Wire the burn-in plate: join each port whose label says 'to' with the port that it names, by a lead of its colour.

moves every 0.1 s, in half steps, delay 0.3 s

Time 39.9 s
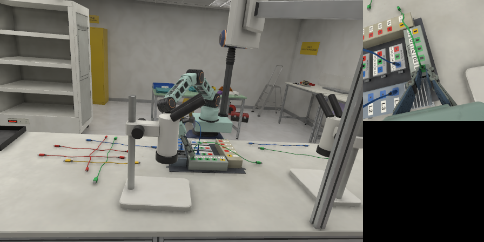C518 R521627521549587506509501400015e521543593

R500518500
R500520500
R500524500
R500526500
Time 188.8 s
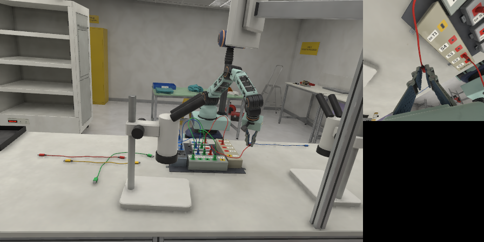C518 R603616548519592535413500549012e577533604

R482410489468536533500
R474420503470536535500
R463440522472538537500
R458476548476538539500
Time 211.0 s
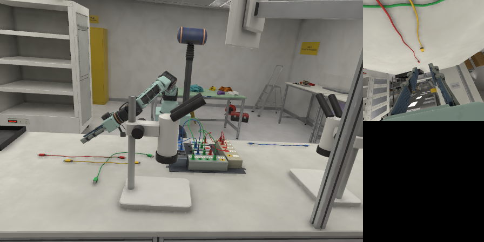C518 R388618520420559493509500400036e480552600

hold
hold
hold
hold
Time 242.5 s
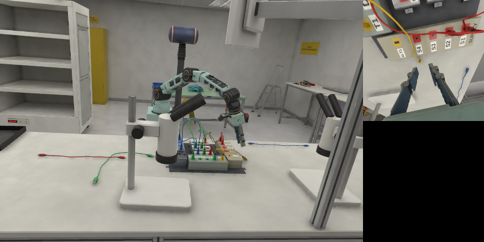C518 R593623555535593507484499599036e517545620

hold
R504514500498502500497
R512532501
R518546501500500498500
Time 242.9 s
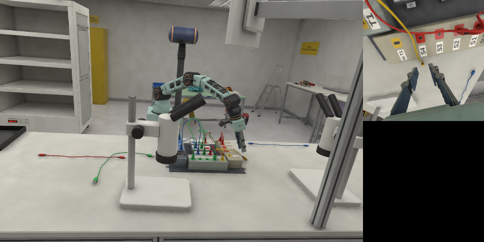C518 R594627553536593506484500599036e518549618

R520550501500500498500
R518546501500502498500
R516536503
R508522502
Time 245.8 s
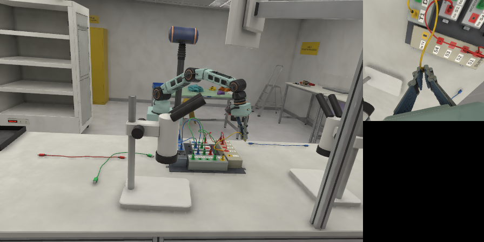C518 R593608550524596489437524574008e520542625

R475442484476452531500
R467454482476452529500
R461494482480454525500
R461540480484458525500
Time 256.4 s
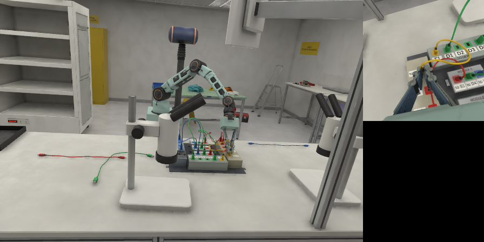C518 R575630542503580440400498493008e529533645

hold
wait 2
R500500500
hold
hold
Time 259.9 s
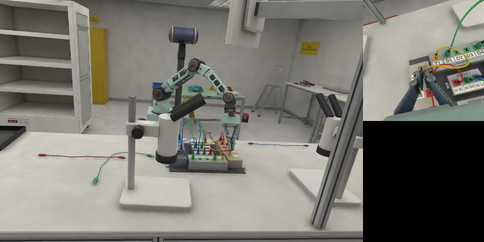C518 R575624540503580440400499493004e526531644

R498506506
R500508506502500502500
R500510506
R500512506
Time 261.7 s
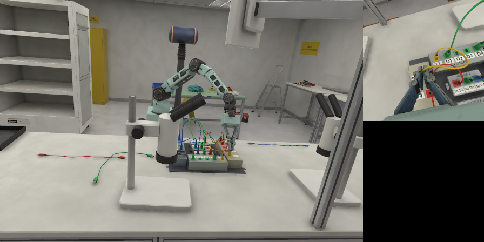C518 R575624540503579438400498492003e527531645

hold
R500504500
hold
hold
hold
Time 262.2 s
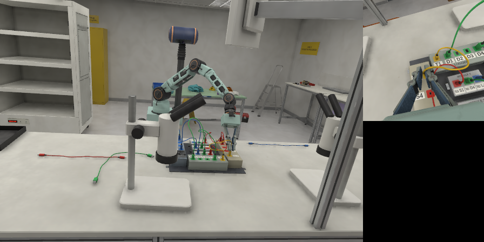C518 R576624540503579438400498492016e527531645

hold
R500498500
R500496500500500500481
R500496500
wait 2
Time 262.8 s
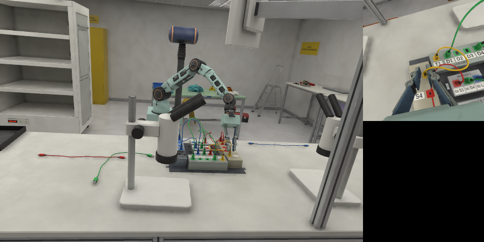C518 R576624540503579438400498492019e527531645

hold
hold
hold
hold
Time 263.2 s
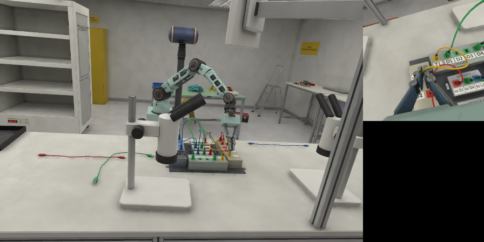C518 R575624540503579438400498492004e527531645

R500500500
R502502500
R502506500
R502508500
R500510500
R500512500
R500516500
R500518500
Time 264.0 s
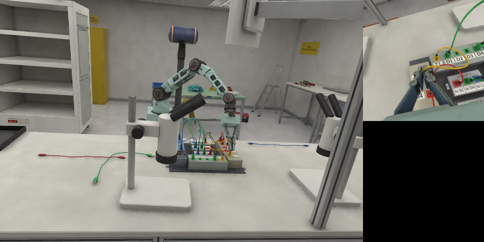C518 R576624539503578438400498492003e527531645

R500520500
R500522500
R500526500
R500528500
R498530500
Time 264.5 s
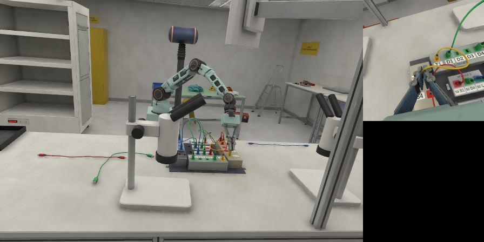C518 R576624539503578438400498492003e528531645

R498532500
R498534500
R498536500
R498540500
R498542502
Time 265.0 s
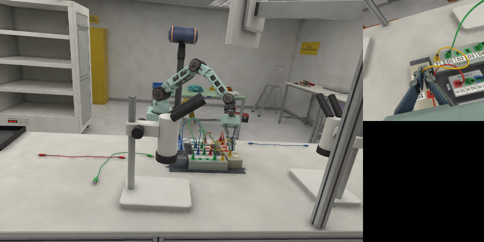C518 R576624539504578437400499492003e528532645

R498544502
R498546502
R498548502
R498550502
R498552502
hold
R504508494500500500500
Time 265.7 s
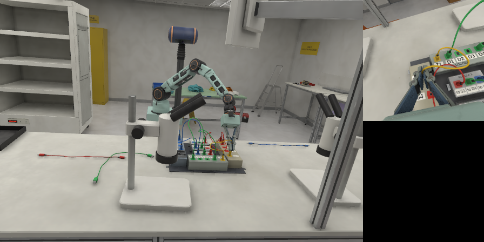C518 R576624539504577437400499492003e528532646

hold
hold
hold
hold
hold
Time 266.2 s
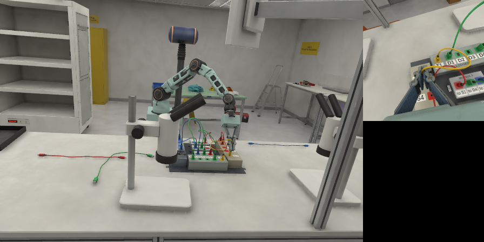C518 R577624538505577436400499492002e528532646

R500502500
hold
hold
hold
R502502498500500500517
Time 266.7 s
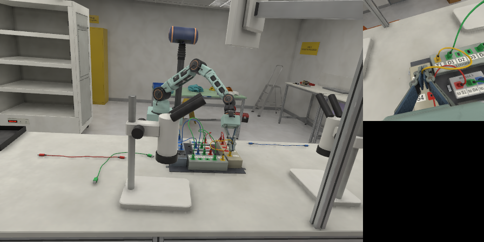C518 R576624539504577436400499492002e528532646

hold
hold
hold
R498498500
hold
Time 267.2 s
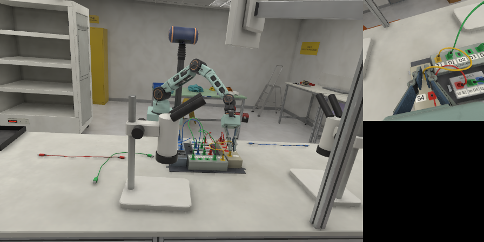C518 R577624538504577436400499492016e528532646

hold
hold
R496508508
R491514513502500498500
R493518512
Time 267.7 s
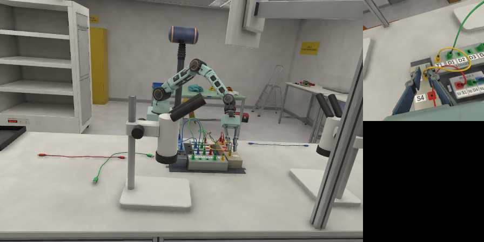C518 R576624538504577436400499492019e528532646

R498520504
R502520500
R502514500
R500508500
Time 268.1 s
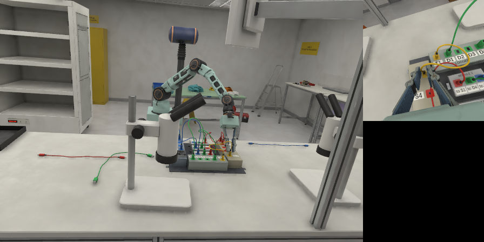C518 R575626540505577437400500492019e528531647

hold
R500500500
R500500500500500500481
hold
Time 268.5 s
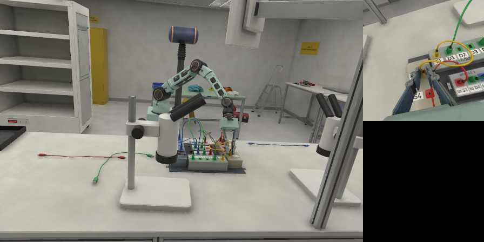C518 R575630540505578437400500492019e529533646

R500500500
hold
hold
hold
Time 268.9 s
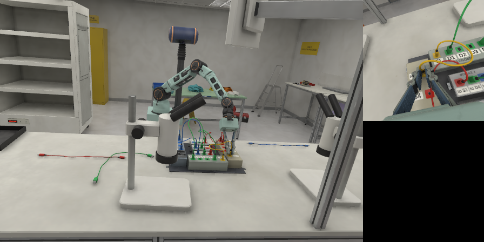C518 R575630540505578437400500492009e529533646

hold
hold
hold
R502498500498500500500
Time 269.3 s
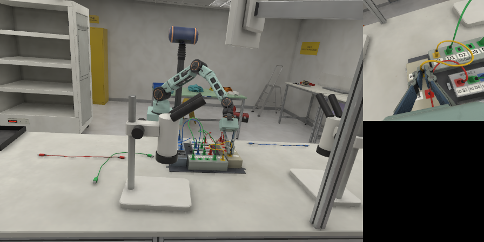C518 R575630540505578437400500492008e529533646

hold
R500500500
R500502500
R500506500
R500508500
R500510500
R500512500
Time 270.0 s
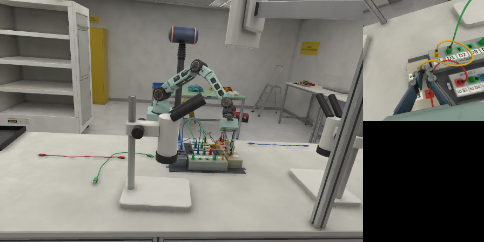C518 R575630540505577436400500492008e530533647

R500516500
R500518500
R500520498
R502522498502500500500
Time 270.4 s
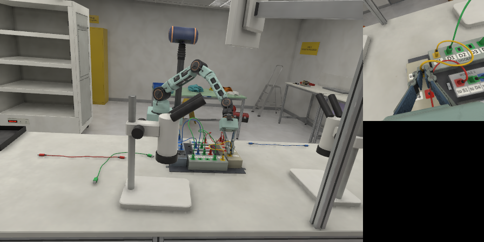C518 R575630540505577436400500492008e530533647

R500524498
R500526500
R502528500
R502504496500500500500
R502504498502500500500
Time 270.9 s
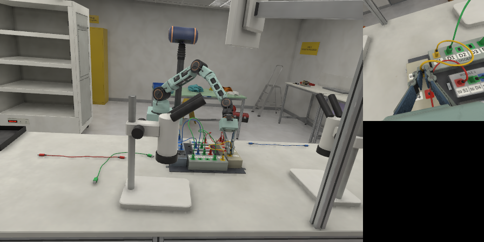C518 R575630540505576436400500492008e530533647

hold
hold
hold
hold
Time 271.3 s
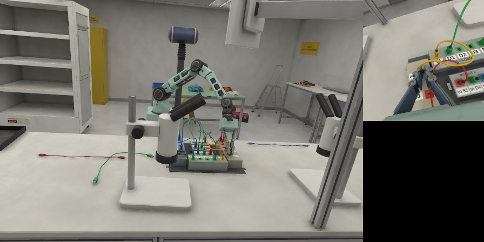C518 R575630540505577436400500492008e530533647

R500500500
hold
hold
hold
hold
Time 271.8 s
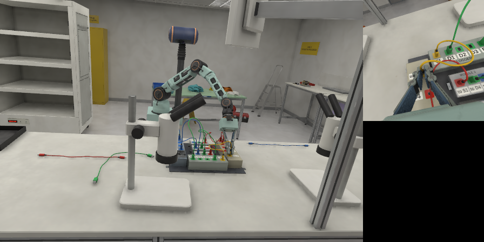C518 R575630540506577436400500492008e530533647

R500500500500500500511
hold
hold
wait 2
R500502500
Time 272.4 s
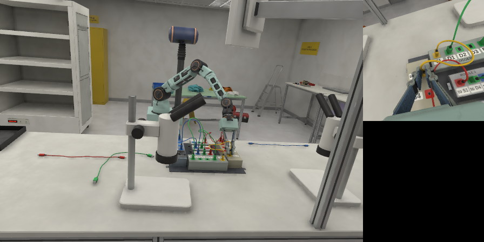C518 R575630540506577436400500492018e530533647

hold
hold
hold
R499468514512500501500
R498436526526500504500
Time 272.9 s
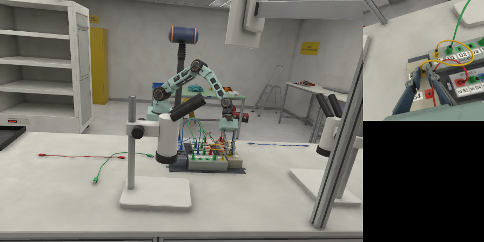C518 R575630540506577436400500492019e530533647

R497422518542502505500
R500432508556502503500
R502440500554498501500
R502444500546498499500
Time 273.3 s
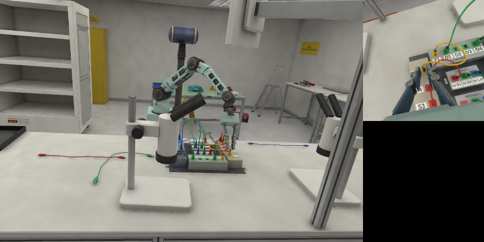C518 R575621544504584446400499492019e524528645

R502444502536498496500
R498426506521498491500
R495402514507498488517
R492390538502496492500
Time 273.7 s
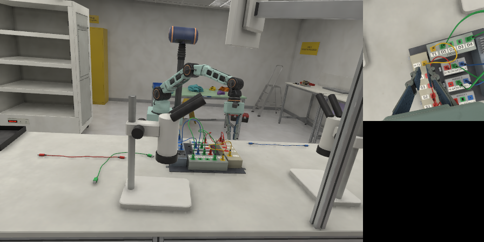C518 R575607544503598479400502492019e518536627

R490402562506494498500
R487434583516492507500
R478460601525488516500
R458480600529486518500
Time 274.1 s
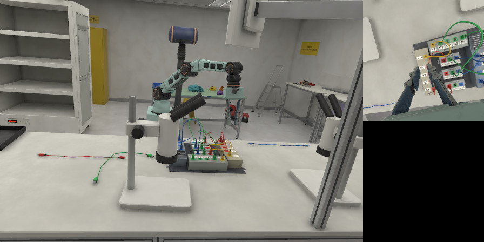C518 R574590548510598485401508490025e514535625

R434490588527484514500
R408494562523480509500
R391496541520478507500
R385500519518478507500
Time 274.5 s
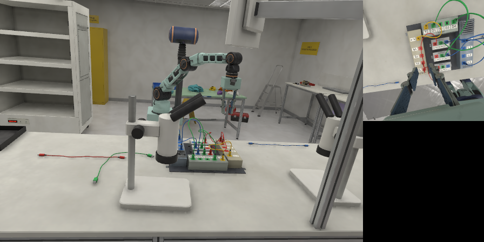C518 R567579569501600502402501481036e511527632

R383500507518476507500
R382502497518474507500
R384502491516476507500
R384504489515476509500
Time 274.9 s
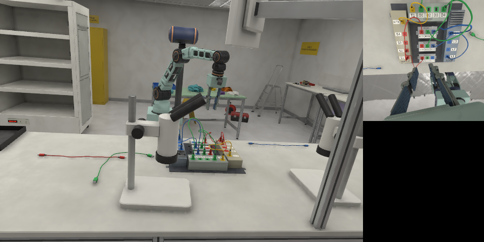C518 R544578577495599514406500465036e499516637

R383506487515476511500
R385510483515476511500
R387514481513476511500
R385518479513476511500
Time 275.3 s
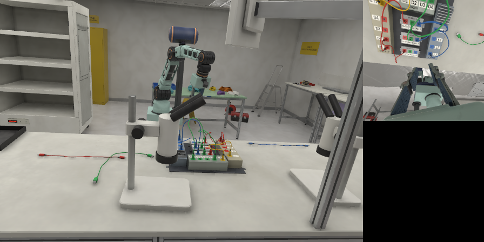C518 R519579576486596524415500448036e490514636

R389520477511476513500
R389524475511476513500
R391526473511476513500
R394528469511476513500
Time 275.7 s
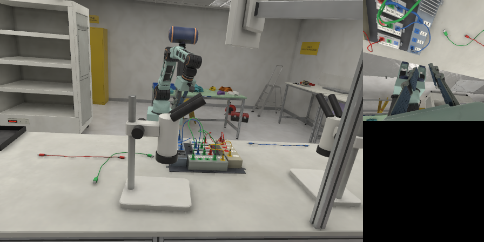C518 R494582572474592530425501434036e484515633

R396530468509474515500
R396532468507474514500
R396534470507476514500
R396534468507476514500
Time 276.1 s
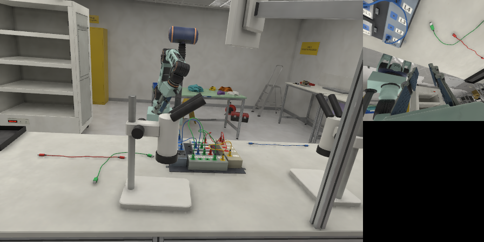C518 R471587565461586532438501422036e480517628

R396534468507476514500
R396534468505474516500
R398532468505474516500
R398532470505474516500
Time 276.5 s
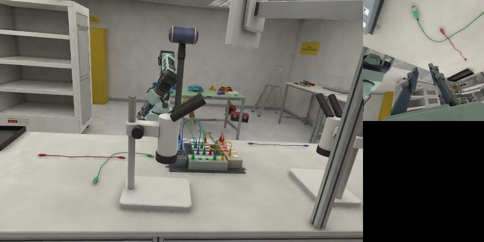C518 R448595558447579529453501412036e476521623

R396534468503474516500
R396534468503476516500
R396534470501476516500
R396534470501474516500
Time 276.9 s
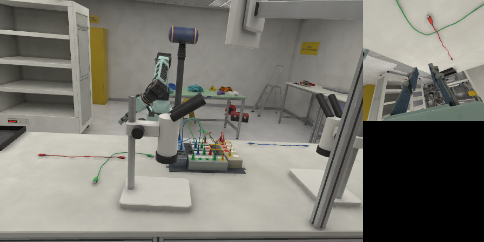C518 R426602551433571521471501404036e472524619

R396532470501474516500
R396534468499476514500
R394536467499478514500
R394536467497480512500
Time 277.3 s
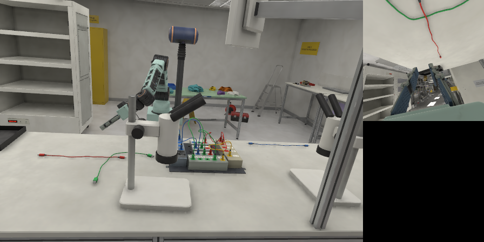C518 R403609545422562510488501401036e468528615

R392536465497482510500
R390536465497484510500
R392542465498486508500
R398550468498490504500
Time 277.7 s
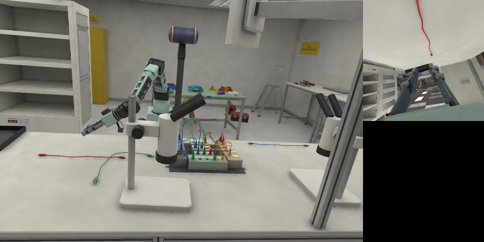C518 R379617538416554498503501400036e462534610

R404558470498494502500
R429564478
R455564487496498502500
R482540493
